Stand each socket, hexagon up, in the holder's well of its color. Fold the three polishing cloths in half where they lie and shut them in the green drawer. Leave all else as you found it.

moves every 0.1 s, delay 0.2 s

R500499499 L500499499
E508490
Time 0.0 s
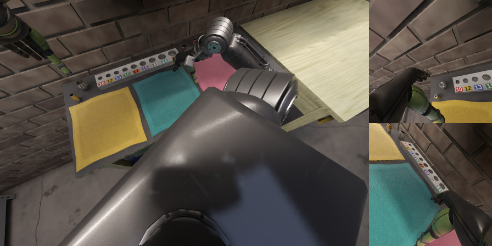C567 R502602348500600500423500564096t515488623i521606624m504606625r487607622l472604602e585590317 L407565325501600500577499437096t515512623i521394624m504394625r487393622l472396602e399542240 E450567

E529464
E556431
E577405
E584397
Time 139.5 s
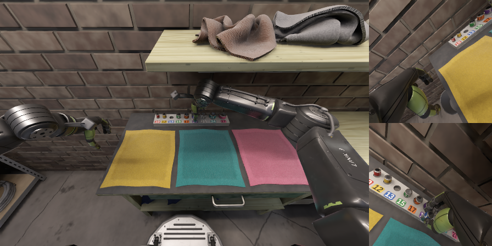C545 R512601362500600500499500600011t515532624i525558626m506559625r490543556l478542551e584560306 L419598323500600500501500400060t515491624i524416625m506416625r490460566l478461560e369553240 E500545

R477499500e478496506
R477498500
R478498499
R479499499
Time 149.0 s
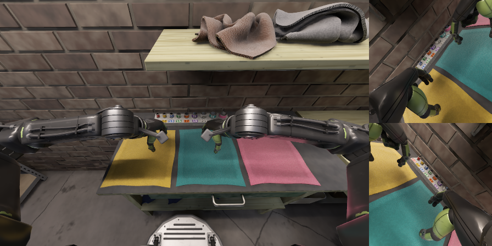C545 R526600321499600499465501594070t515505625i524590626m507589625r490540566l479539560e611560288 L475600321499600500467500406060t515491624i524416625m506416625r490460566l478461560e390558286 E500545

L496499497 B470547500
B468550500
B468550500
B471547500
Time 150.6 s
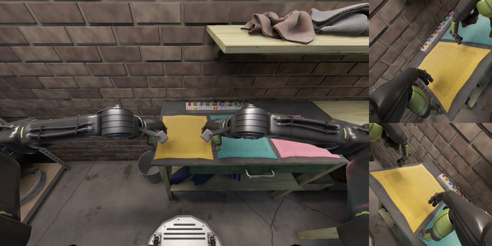C545 R527599321500600499465500594070t515505625i524590626m507589625r490540566l479539560e612560289 L476600321500600500467500406060t515491624i524416625m506416625r490460566l478461560e391559286 E500545

Lt500500501i500499500
Lt500504501i499494501m500497500r500501504
Lt500512501i498488501m499490501r500501521l502502511
Lt501518499i498482499m498483500r498478548l500492536
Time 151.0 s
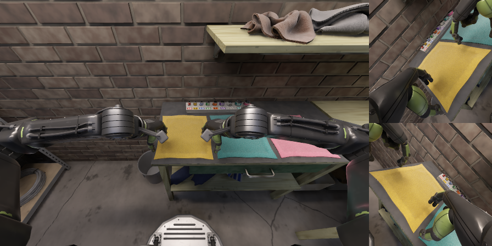C545 R527600322500600499465501594070t515505625i524590626m507589625r490540566l479539560e612560288 L476600321500600500467500406062t514492625i524414626m506415625r490460567l478461560e391559286 E500545

Lt501517498i498488499m498482500r496446551l494462547
R500499499 Li499493499r498435532l491435530
Li499496499r500458509l493443507
Lm500498500r501483498l499474496
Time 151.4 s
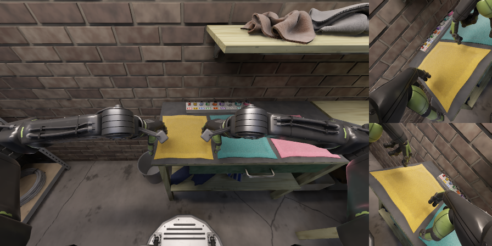C545 R527600322500600499465501594070t515505625i524590626m507589625r490540566l479539560e612560288 L476600321500600500467500406096t515510624i522397625m505397626r487427621l476442605e391559286 E500545

Lr500492499l501492496
Lr500494499l501496498
Rt500499500i499501500m500501500
Rt500495500i499505500m499504500r500500503l500500501
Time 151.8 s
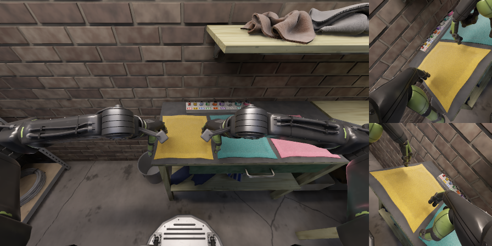C545 R527600321500600499465501594070t515505625i524590626m507589625r490540566l479539560e612560288 L476600321500600500467500406096t515512623i521394624m504394626r487395622l472399604e391559286 E500545

Rt500489500i498509500m499509501r499503528l502496514
Rt500486499i498510500m498514501r497530552l498512540
Rt500488498i498511498m498513500r495561549l493545546
Rr497563527l491567526
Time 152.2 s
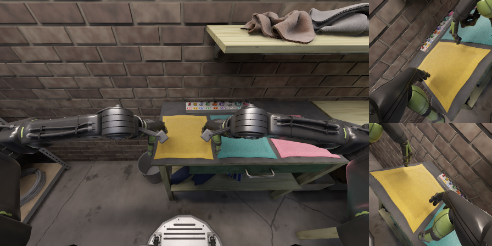C545 R527600321500600499465501594084t515497625i523597626m506595626r490539583l480535568e612560288 L476600321500600500467500406096t516513623i521394624m504394626r488393622l472396602e391559286 E500545

Rr501535505l494549505
Rr502513498l500524494
Rr501505499l500509496
Rr500505499
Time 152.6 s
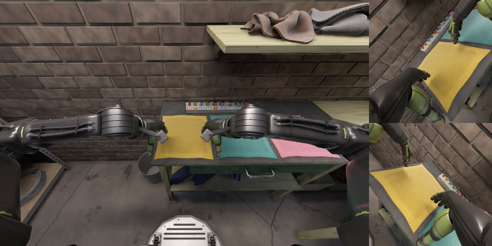C545 R527600321500600499465501594096t515488623i521605624m504606625r487602623l471597606e612560288 L476600321500600500467500406096t516513623i521394624m504394626r488393622l472396602e391559286 E500545

hold
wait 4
R500501499t500511502i500492502m500494500r500494500l500495503 L500501499t499489501i500505501m500506499r500506500l500504502
R499504499t500518502i500483502m500488500r500488500l501490505 L500504499t499483501i500512501m500512499r500512500l500508504
R499505499m500488500r500488500l501490505 L500505499t500485501i500514501m500511500r500512500
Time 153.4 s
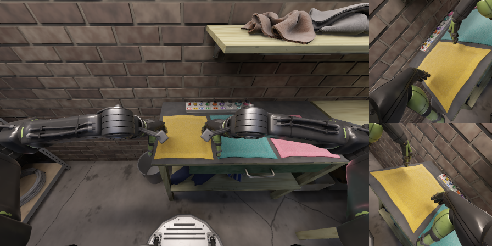C545 R527600321500600499465501594096t515488623i521606624m504606625r488607622l472603603e612560288 L476600321500600500467500406096t516513623i521394624m504394626r488393622l472396602e391559286 E500545

R499505499t500512500i500489500m500488500r500488500l500489503 L501505499t500487500i500512500m500513500r500512500l500505503
R499506500t500511500i500491500m500488500r500488500l500489502 L501506499t500488500i500511500m500513500r500512500l500508503
R499507500t500506500i500491500m500488500r500488500l500493501 L501506499t500493500i500511500m500512500r500512500l500511503
R498507499t500505500i500496500m500495500r500495500l500495500 L500506500t500495500i500504500m500505500r500505500l500512502
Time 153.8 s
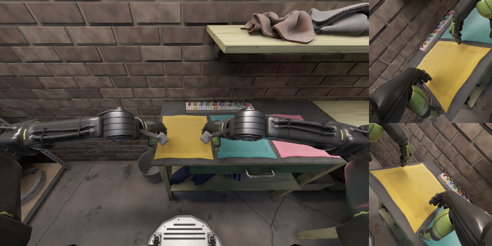C545 R527602321500600499465501594070t515505625i521589626m504593625r488593622l473591608e612562288 L476602321500600500467500406072t515495624i521409626m504407625r488407622l472403606e391560286 E500545

R498507499t500503500i500496500m500495500r500495500 L500507500i500504500m500505500r500505500l500502500
R499508500i500499500m500499500 L500508499t500496500i500501500m499500500l500503499
R499508500i500498500m500497500 L501508499t500499500i500503500m500503500l500500499
R499508499t500504499i500497499 L501508499t500495500i500503500l500502499
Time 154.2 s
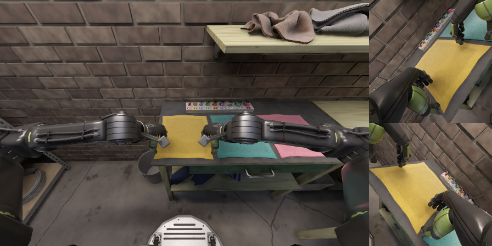C545 R526605322500600499465501594054t515513625i521581626m504582625r488583622l473582609e611564289 L476605321500600500467500406054t515487624i521418626m504418625r488417622l473417610e391562286 E500545

R499507499t500499500i500499500m500499500 L501507500t500501500i501500500m500500501
R498507500501500500500t500499500 L501506500t500501500i501500500m500501500
R498507500 L501506499
R499506499 L500506499
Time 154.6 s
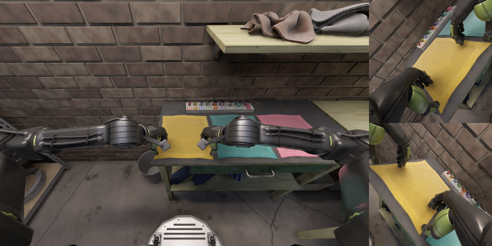C545 R525609322500600499465501594048t515516624i521578625m504580625r488580622l472582609e611566289 L476609321500600500467500406048t515483624i521421626m504420625r488420622l473418609e391564286 E500545

R499505499 L500505499i499500500
R499505499 L500505499
R499504499 L501504499
R499502499 L501502499
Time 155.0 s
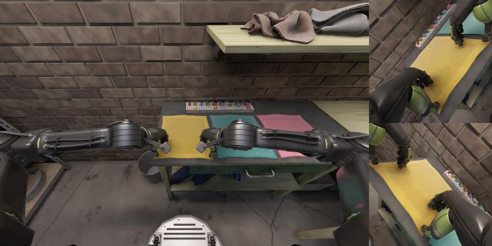C545 R525612322500600500465500594050t515514624i521579626m504580625r488580622l472582609e610568288 L477612321500600500467500406050t515485624i521420626m504421625r488420622l473418609e391566286 E500545

hold
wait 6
R500500499 L500500499
R500501499 L500501499
R500502499 L500502499
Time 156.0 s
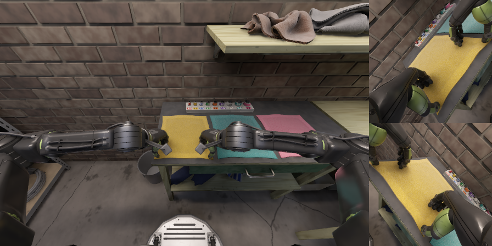C545 R524614322500600500465500594050t515514625i521579626m504580625r488580622l472582609e610569289 L477614321500600500467500406050t515485624i521420626m504421625r488420622l473418609e391567286 E500545

R500503500 L500502500
L500502500
R500502499i500501499 L500503499
Rt500501500
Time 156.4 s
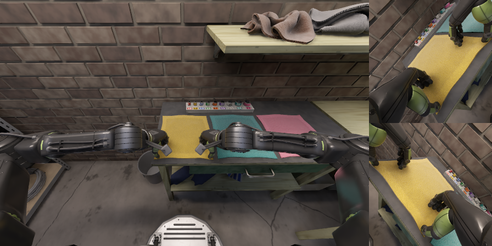C545 R524614322500600501465499594050t515514625i521579626m504579625r488580622l472582609e610569289 L477615322500600500467500406050t515486624i521421626m504421625r488420622l473418609e392567286 E500545

L500502499m500499500
R500503499 Li501500500
hold
hold
Ri500501501 Lm499499501
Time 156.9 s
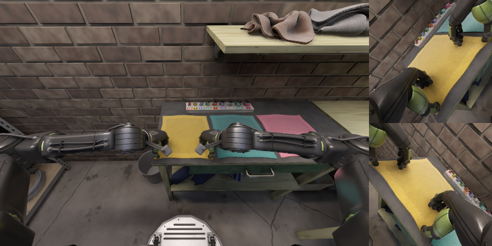C545 R524615323500600501465499594050t515514624i521579626m504579625r488580622l472582609e610569289 L477615322500600501467501406050t515486624i521421625m504421625r488420622l473418609e391568286 E500545

hold
Rt501502500m500500501
Lm500498501
Rt501504500i500498500m500499500r500493500l500494500 Lt501496500i500502500m500501500r500507500l500506500
R500502499t501510499i500495500m500498500 L499503499t501491499i500504499m500502499
Rt501515498i500492499m500496499 Lt501487498i500507499m500504499
R500503499t501514498r500497500l500498500 Lt501487498l500502500
Rt501513498i500492499m500494500r500497500l500497500 Lt501483497i500510499m500506499r500502500l500502500
Rt500506499m500494500r500496500l500496500 Lm500506500r500503500l500503500
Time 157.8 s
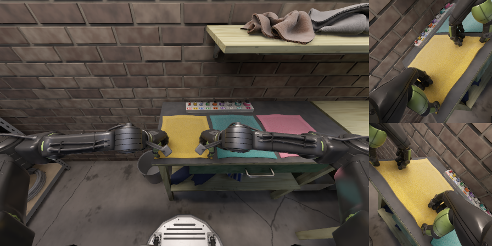C545 R524615323500600501465499594039t515523624i521574625m504579625r488574622l472576609e610569289 L477615322500600501467501406042t515480624i521423625m504422625r488426622l472424609e391568285 E500545

Rt500505499i500494499m500493500r500496500l500496500 Lt501489498i499510499m500507500r500503500l500504500
Rt500501500r500496500l500496500 Lt500495499m500506500r500504500l500504500
Rt500502500i500496500m500493500r500497500l500497500 L499503497t500497500i500507499m500506499r500504500l500505500
Lt500501501m500506499r500504500l500504500
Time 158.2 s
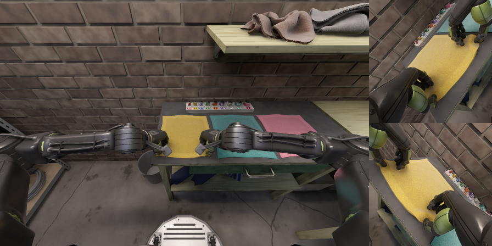C545 R524615323500600501465499594028t516530622i521569625m504576625r488570622l472572609e610569288 L477615322500600501467501406024t516466621i521429625m504426625r488429622l472427609e391568285 E500545

R501503497t500507498i500495499m500492499r500498500l500498500 Lt500500501m500507500r500504500l500504500
Rt500509498i500494499m500491499r500498500l500497500
Rt501512496i500492498m500490498r500497500 L499503497t500494498i500506499m500508499r500502500l500502500
Rt501508498 Lt500494498r500502500l500502500
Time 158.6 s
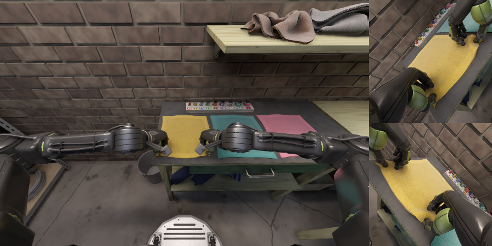C545 R524615323500600501465498594023t516532622i521566625m504575625r488567622l472569609e610569288 L477615322500600501467501406019t516464622i521434624m504428625r488434622l472432609e391568285 E500545

Rt501510497i500493498m501489498r500497500l500497500 Lt501489496i499508498m500510497
R501503497 Lm500509498r500502500l500502500
Rt501512496i499491498m500489498r500497500l501497500 Lt501488496i499510498m501509498r500502500
Rm500490498 Lt501490496m501507498r500502500l500502500
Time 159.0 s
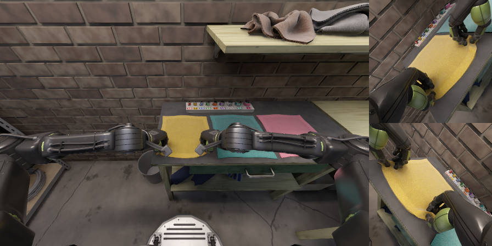C545 R524615323500600501465499594009t517542620i521561623m504570625r488564622l472566609e610570288 L477615322500600501467501406010t516459620i521438624m504431625r488437622l472435609e391568285 E500545

Rt501513495i499489497m500489498r500497500l500498500 L499503497t501490496i500511497m500507499r500502500l500502500
R501504497t501514494i500488497m500490498r500497500l500497500 Lt501491496i500512496m500507499r500503500l500503500
Rt501515493i500487496m500489497r500497500 Lt501491496i500513496r500503500l501503500
R501503496i500486496r500497500l500497500 Lt501491496i500513496m500507498r500503500l501503500
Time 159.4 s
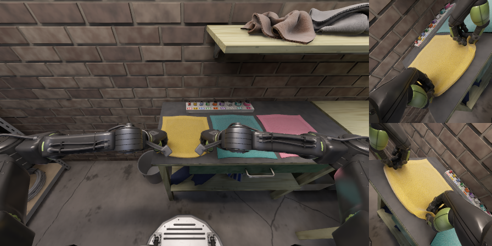C545 R524615323499600501465498594005t517543621i520561624m504567625r488561622l473563609e610570288 L477615322500600501467501406000t517452618i520439624m504438624r488439622l472437609e392568285 E500545

Rt501516492i499486495m501489497 Lt501492497i500512496m500508498r500503500l500503500
Rt501517492r500497499l500498500 Lt501491496
Rm501491498 Li499511496r500502500l500502500
R501504497i500485495l500499500 Lt501491496i499512496m501509497r500502500l500502500
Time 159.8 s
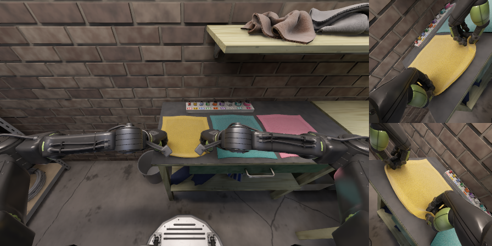C545 R524615323500600501465499594004t517543621i521560625m504563624r488558622l472559609e610570288 L477615322500600501467501406000t517450618i521443624m504439624r488442622l473441609e392568285 E500545

Rt502518492l500499500 Lt501491496
R501503497m500491497r500499500 Lt501490495i499513495r500502500
Rt501519491i499485494r500498500l500499500 Lm500509497l500501500
Ri498484494l500499500 L499503497
hold
Rm500491497 Lt502489495
Rt502519491 Lm501509497r500501500
